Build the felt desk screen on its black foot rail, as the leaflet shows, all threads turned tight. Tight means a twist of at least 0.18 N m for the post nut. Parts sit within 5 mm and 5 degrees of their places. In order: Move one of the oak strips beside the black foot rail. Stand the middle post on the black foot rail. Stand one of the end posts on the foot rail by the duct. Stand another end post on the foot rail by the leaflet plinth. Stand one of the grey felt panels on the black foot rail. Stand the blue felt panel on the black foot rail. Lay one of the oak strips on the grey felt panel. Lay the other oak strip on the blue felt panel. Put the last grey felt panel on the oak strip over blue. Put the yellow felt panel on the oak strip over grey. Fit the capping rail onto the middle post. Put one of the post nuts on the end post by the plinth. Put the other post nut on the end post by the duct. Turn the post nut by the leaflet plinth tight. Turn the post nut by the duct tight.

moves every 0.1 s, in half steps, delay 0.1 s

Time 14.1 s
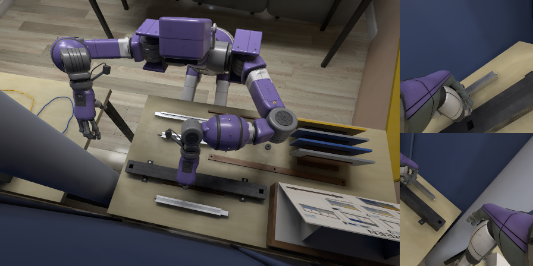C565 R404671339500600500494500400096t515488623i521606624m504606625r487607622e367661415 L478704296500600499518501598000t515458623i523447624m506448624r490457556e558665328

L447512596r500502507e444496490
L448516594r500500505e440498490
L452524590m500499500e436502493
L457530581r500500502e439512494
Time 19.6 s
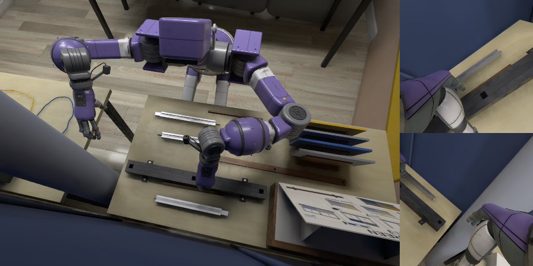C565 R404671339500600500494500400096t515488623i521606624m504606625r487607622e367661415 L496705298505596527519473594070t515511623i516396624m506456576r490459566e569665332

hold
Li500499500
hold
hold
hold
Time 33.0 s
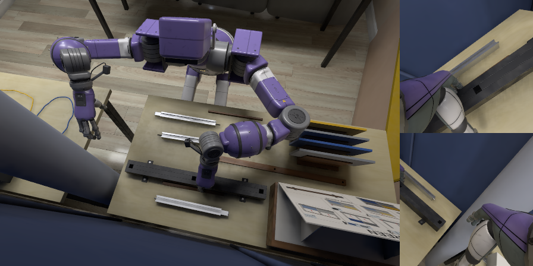C565 R404671339500600500494500400096t515488623i521606624m504606625r487607622e367661415 L496715299505596526519473594072t515512623i515394623m507456575r490459566e571669332

L519502489i500504501
L522502487i500504501
L526502484502502500500i500504501
L526502482i500504501
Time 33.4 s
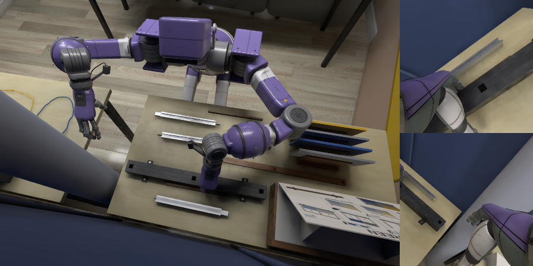C565 R404671339500600500494500400096t515488623i521606624m504606625r487607622e367661415 L499715297505596526520473594070t515512623i516398624m507456575r490459566e573669333

L528502482500502498500i499504501
L528502484500502498500i499504501
L528502484i499504501
L526502484502502500500e518496510
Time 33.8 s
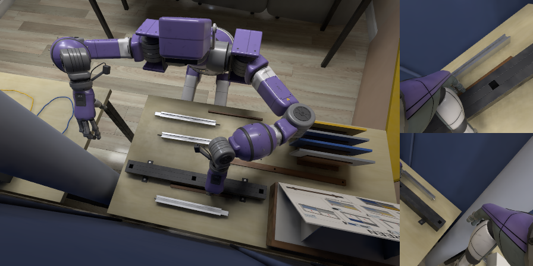C565 R404671339500600500494500400096t515488623i521606624m504606625r487607622e367661415 L505715294506596526521473594067t515512623i516403626m507456575r490459566e576670335

L528502482i500502501
L530502482500502500500
L530502484
L530502484500502500500
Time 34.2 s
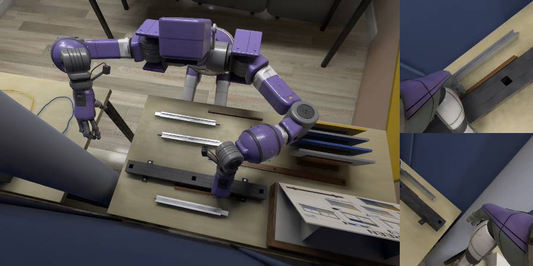C565 R404671339500600500494500400096t515488623i521606624m504606625r487607622e367661415 L510715290506596526523473594066t515513623i516406627m507456575r490459566e579670337

L530500484i500499499
L530500484500502500500i499492498
L532500485500502500500i500489497
L532500485500502500500i500490498
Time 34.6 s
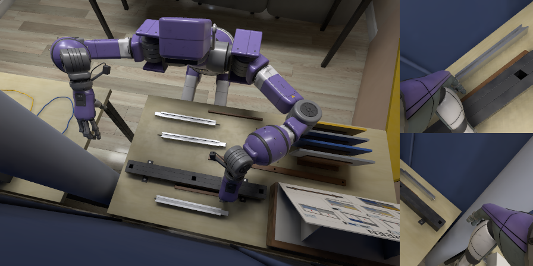C565 R404671338500600500494500400096t515488623i521606624m504606625r487607622e367661415 L517716287507596526524473593067t515513623i515404626m507456575r490459566e582670339

L532500485500502500500
L530500484500504500500
L530500484
L530500486
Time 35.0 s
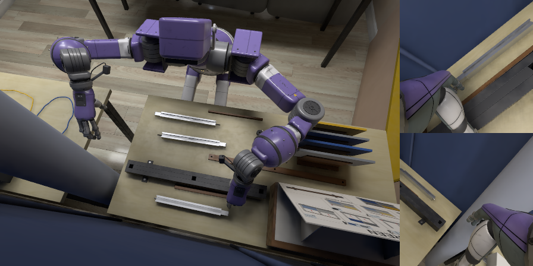C565 R404671339500600500494500400096t515488623i521606624m504606625r487607622e367661415 L524716284507596526526473593072t515512623i515394624m507456575r490459566e585671341

L530500486500502500500e509494507
L527500488
L515500492
hold
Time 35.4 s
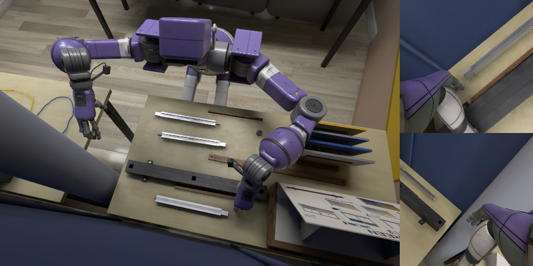C565 R404671339500600500494500400096t515488623i521606624m504606625r487607622e367661415 L530716281508596526527473592072t515512623i515394624m507456575r490459566e587670342

hold
hold
hold
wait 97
L488484512504500497500
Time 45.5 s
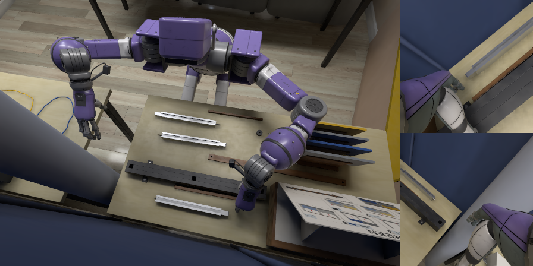C565 R404671338500600500494500400096t515488623i521606624m504606625r487607622e367661415 L530716280508596526527473592072t515512623i515394624m507456575r490459566e587670342

L473470524506498497500
L458472532504494499500
L449486537504494499500
L443496540502494500500
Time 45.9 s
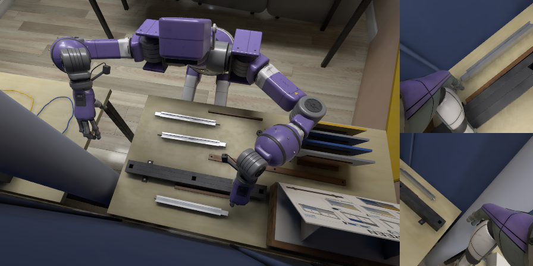C565 R404671339500600500494500400096t515488623i521606624m504606625r487607622e367661415 L524711286508595529524470592072t515512623i515394624m507456575r490459566e585668341

L439498541500494500500
L443500540500494500500e476490485
L449504537500494500500
L465512527
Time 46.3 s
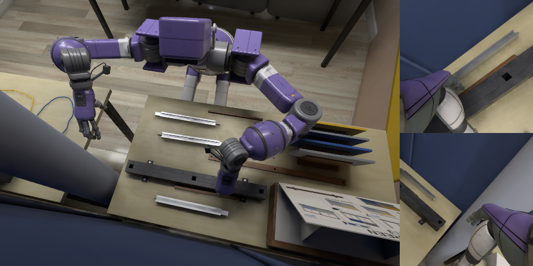C565 R404671338500600500494500400096t515488623i521606624m504606625r487607622e367661415 L512711294507595530520470593072t515512623i515394624m507456575r490459566e581668338

L484520514
L495518505
L498516500
L500510498
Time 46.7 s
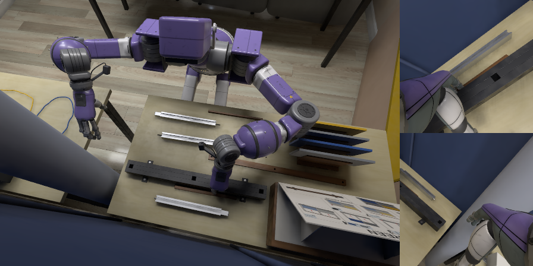C565 R404671338500600500494500400096t515488623i521606624m504606625r487607622e367661415 L508714297506595530519470593072t515512623i515394624m507456575r490459566e579668337

L502506498
L501506494502500500500
L499506490
L498506488
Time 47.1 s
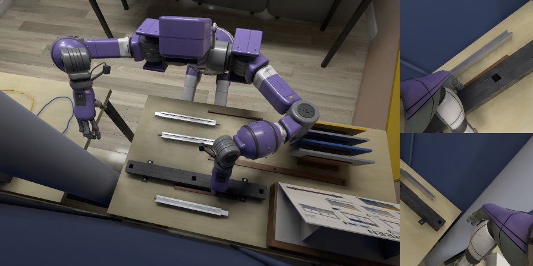C565 R404671339500600500494500400096t515488623i521606624m504606625r487607622e367661415 L508714296506596529519470594071t515512623i515397624m507456575r490459566e579669337

L498506486i500497499
L498506484i500497499
L498504482i500497499
L498504482
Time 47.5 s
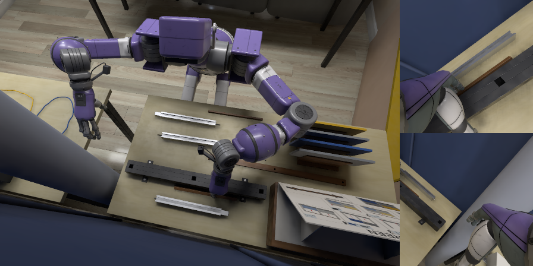C565 R404671339500600500494500400096t515488623i521606624m504606625r487607622e367661415 L507715293506595529519470593072t515512623i515393623m507456575r490459566e577669336

L496500482
L496500482i500501500
L498500482
L498500488
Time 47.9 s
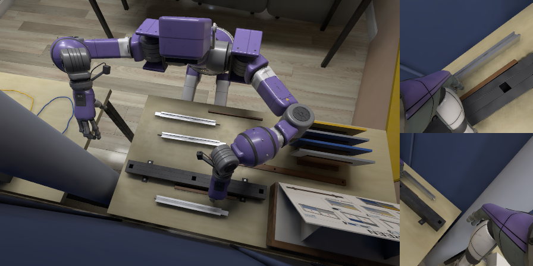C565 R404671339500600500494500400096t515488623i521606624m504606625r487607622e367661415 L507716289506595530519469593072t515512623i515394623m507456575r490459566e575669334

hold
hold
hold
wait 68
L487484510502500500500
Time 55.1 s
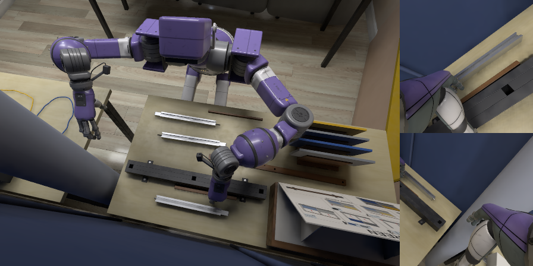C565 R404671338500600500494500400096t515488623i521606624m504606625r487607622e367661415 L507715288506595530519469593072t515512623i515394623m507456575r490459566e574669334

L474472518
L455474524502500500500e470480486
L443488528
L434494531
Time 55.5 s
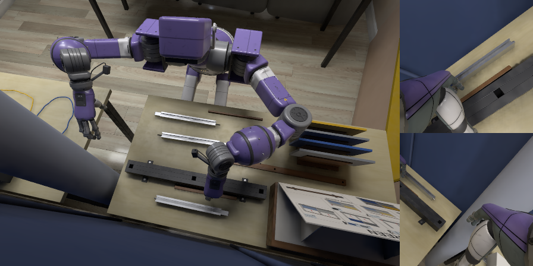C565 R404671339500600500494500400096t515488623i521606624m504606625r487607622e367661415 L502711291506595531519468593072t515512623i515394623m507456575r490459566e571667333

L431498530
L427500530
L427502530
L431500528e446492487
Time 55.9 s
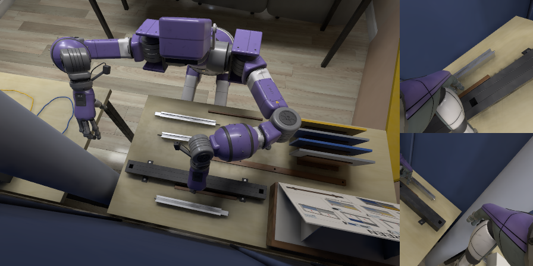C565 R404671339500600500494500400096t515488623i521606624m504606625r487607622e367661415 L487711298507595531519468593072t515512623i515394623m507456575r490459566e560666329

L435500527e446490489
L451506523
L472514514
L489516508
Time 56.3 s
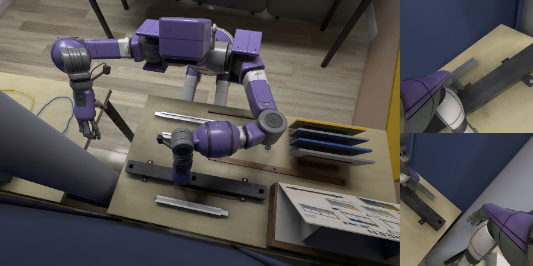C565 R404671339500600500494500400096t515488623i521606624m504606625r487607622e367661415 L474711304507595531519468593072t515512623i515394623m507456575r490459566e550665326

L496514503
L500514502
L500512502
L500510502
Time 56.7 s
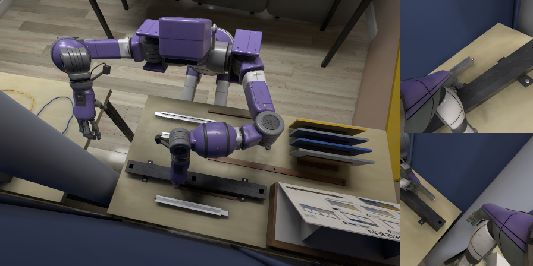C565 R404671338500600500494500400096t515488623i521606624m504606625r487607622e367661415 L472714305506595531519468593072t515512623i515394623m507456575r490459566e548667326

hold
hold
hold
Li501501500
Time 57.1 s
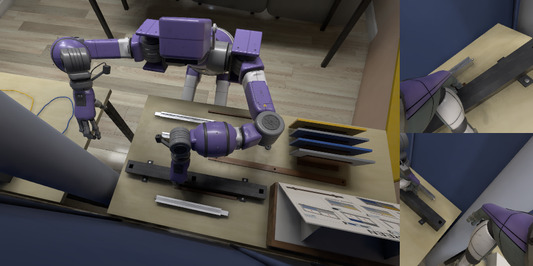C565 R404671339500600500494500400096t515488623i521606624m504606625r487607622e367661415 L472714305506595530519470593072t515512623i514394623m507456575r490459566e549667326

Li502501500
hold
Li502502501
Li502504502
Li502507502
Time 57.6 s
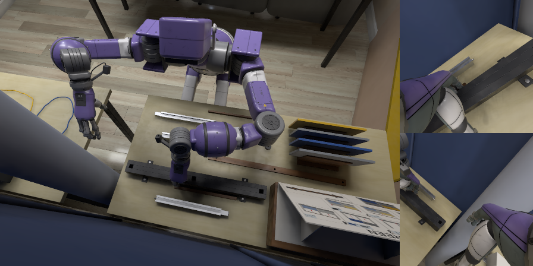C565 R404671339500600500494500400096t515488623i521606624m504606625r487607622e367661415 L472714305506595530519470593072t515512623i515394623m507456575r490459566e549667326

Li502508503
Li501507502
Li500508502
Li500509502
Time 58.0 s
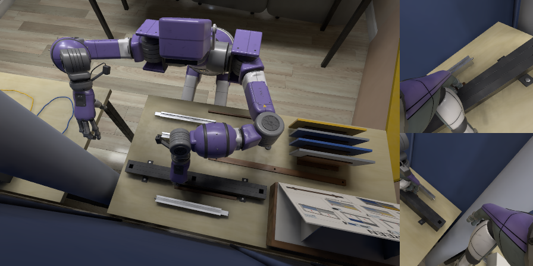C565 R404671338500600500494500400096t515488623i521606624m504606625r487607622e367661415 L472715305506595531519468593070t515512623i516398625m507456575r490459566e549667326

L500500502i500509502
Li500510502
hold
hold
Li499509502
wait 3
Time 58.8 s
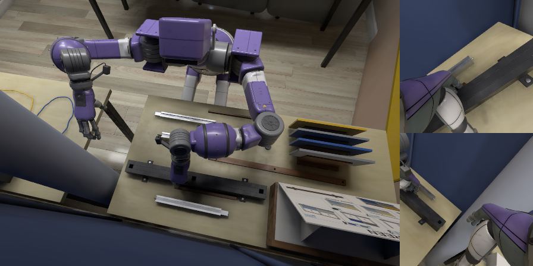C565 R404671338500600500494500400096t515488623i521606624m504606625r487607622e367661415 L472715304506595531519468593069t515512623i516399625m507456575r490459566e549667326

hold
hold
hold
Li499509502
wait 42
L502500500
L499502496
L499502494
L499502494
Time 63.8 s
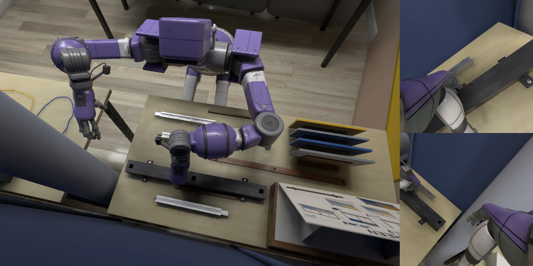C565 R404671338500600500494500400096t515488623i521606624m504606625r487607622e367661415 L472715304506595531519468593068t515512623i515402626m507456575r490459566e548668326

L499502492
L499500490
L499500492i500502500
Li500499500
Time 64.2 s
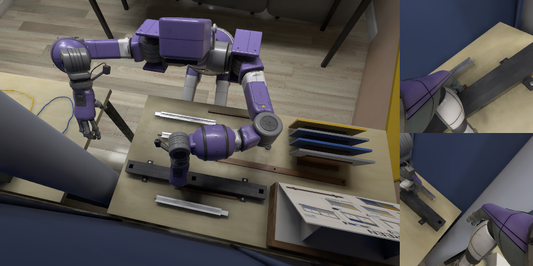C565 R404671338500600500494500400096t515488623i521606624m504606625r487607622e367661415 L472716302506595531519468593066t515513623i515407627m507456575r490459566e547668326

Li500490498
Li500488497
Li500490497
hold
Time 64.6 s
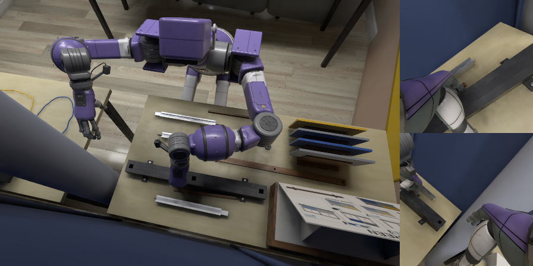C565 R404671338500600500494500400096t515488623i521606624m504606625r487607622e367661415 L471716302506595531519468593070t515513623i515398625m507456575r490459566e547668326

hold
hold
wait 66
L504500499
L518500501
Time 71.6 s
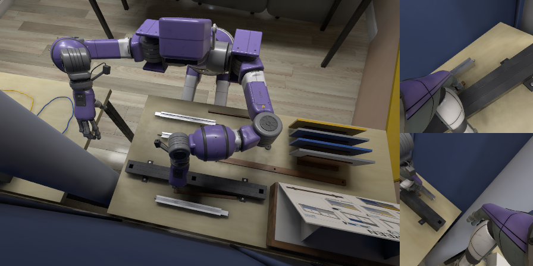C565 R404671338500600500494500400096t515488623i521606624m504606625r487607622e367661415 L472716302506595531519468593072t515512623i515395624m507456575r490459566e547668326

L535500501
L544500500
L548498499e546496510
L550500497e546494512
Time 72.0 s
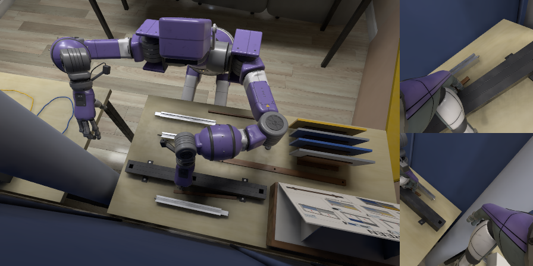C565 R404671339500600500494500400096t515488623i521606624m504606625r487607622e367661415 L478716302506595531519468593072t515512623i515395624m507456575r490459566e553668327

L553500493
L553500491
L555500490
L555500490
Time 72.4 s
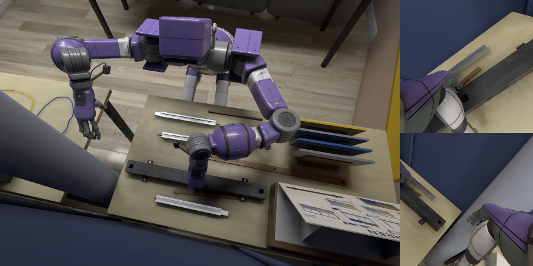C565 R404671339500600500494500400096t515488623i521606624m504606625r487607622e367661415 L489715300506595531519468593072t515512623i515395624m507456575r490459566e563668330

L555500490
L555500490
L551500491
L543500490
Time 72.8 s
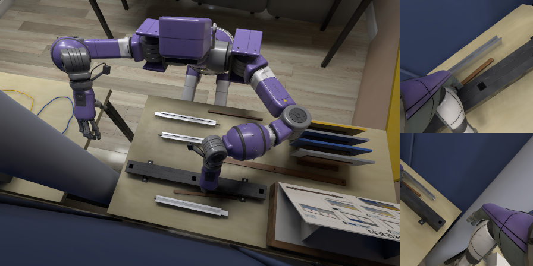C565 R404671339500600500494500400096t515488623i521606624m504606625r487607622e367661415 L500715298506595531519468593072t515512623i515395624m507456575r490459566e573669333

L531500488
L518502485
L510502484e500494500
L502500484
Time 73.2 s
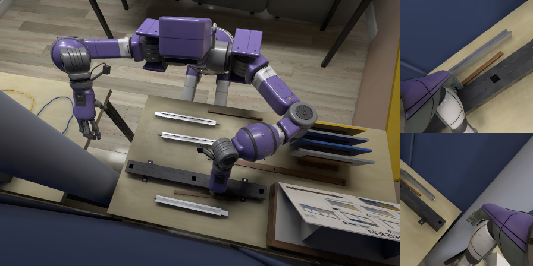C565 R404671339500600500494500400096t515488623i521606624m504606625r487607622e367661415 L507716296506595531519468593072t515512623i515395624m507456575r490459566e577670336

L498500482
L496502482
L498502482
L496500486
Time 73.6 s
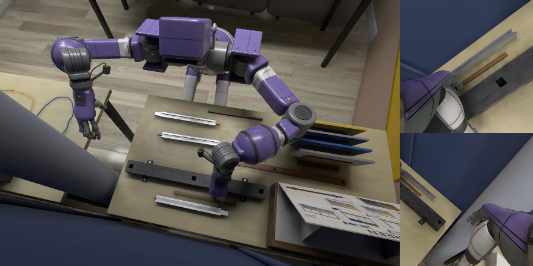C565 R404671339500600500494500400096t515488623i521606624m504606625r487607622e367661415 L507716292506595532519468593072t515512623i515395624m507456575r490459566e576669335

L497500490
hold
L498496500
L491490507
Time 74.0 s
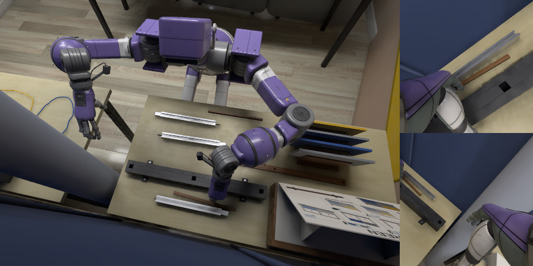C565 R404671338500600500494500400096t515488623i521606624m504606625r487607622e367661415 L507716290507595532519468593072t515512623i515395624m507456575r490459566e575669334

L480482515
L464478515
L445476514
L427484514e444482477
